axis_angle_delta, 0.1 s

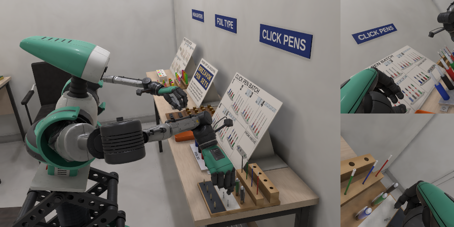R 538 -318 858, 0 -1 -100, 32 -95 0, 20, tips 15 23 124, 15 71 126, 6 44 74, -10 40 66, -21 39 59. L 503 195 939, 44 -52 -74, -56 48 -67, 8, tips 15 -35 125, 21 -58 125, 4 -59 126, -12 -59 122, -28 -61 110. Base. Camera 301 -1034 1446, 11 91 -40, 98 -16 -8

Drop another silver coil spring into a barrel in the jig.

right position: 0.0 0.0 -1.5; gripper: 1.2; thumb: 0.0 0.5 0.0; index: 0.0 -0.5 0.0; middle: 0.0 0.0 0.0; ring: 0.0 0.0 0.0; little: 0.0 0.0 0.0
left position: 0.0 0.0 0.0; thumb: 0.0 0.0 0.0; index: 0.0 0.1 0.1; middle: 0.0 0.0 0.0; ring: 0.0 0.0 0.0; little: 0.0 0.0 0.0
base: 0.0 0.0 0.0
